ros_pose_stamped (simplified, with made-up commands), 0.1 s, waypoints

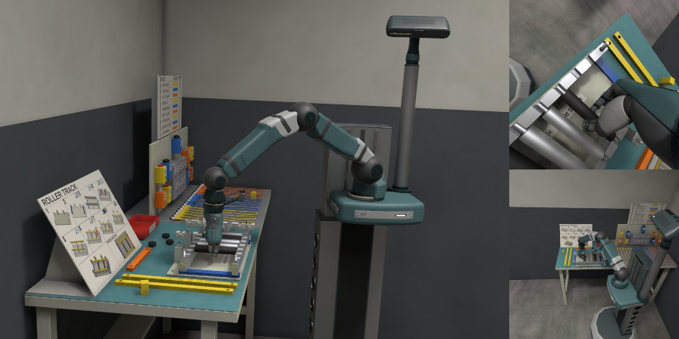R 269 -532 50, -58 3 -81, 81 -13 -58, 8, tips 15 31 124, 15 63 125, 7 45 63. Base. Camera 1882 -541 628, -98 7 -19, 7 100 4
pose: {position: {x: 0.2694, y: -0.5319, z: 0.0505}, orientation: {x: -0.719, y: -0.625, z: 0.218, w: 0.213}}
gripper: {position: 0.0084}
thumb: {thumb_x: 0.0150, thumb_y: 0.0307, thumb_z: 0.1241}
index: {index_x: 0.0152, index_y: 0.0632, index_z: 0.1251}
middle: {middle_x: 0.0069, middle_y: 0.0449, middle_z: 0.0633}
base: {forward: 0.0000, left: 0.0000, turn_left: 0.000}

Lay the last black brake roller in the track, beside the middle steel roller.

pose: {position: {x: 0.2697, y: -0.5323, z: 0.0509}, orientation: {x: -0.722, y: -0.621, z: 0.218, w: 0.213}}
gripper: {position: 0.0111}
thumb: {thumb_x: 0.0150, thumb_y: 0.0287, thumb_z: 0.1241}
index: {index_x: 0.0152, index_y: 0.0652, index_z: 0.1251}
middle: {middle_x: 0.0069, middle_y: 0.0450, middle_z: 0.0633}
base: {forward: -0.0001, left: 0.0000, turn_left: -0.001}
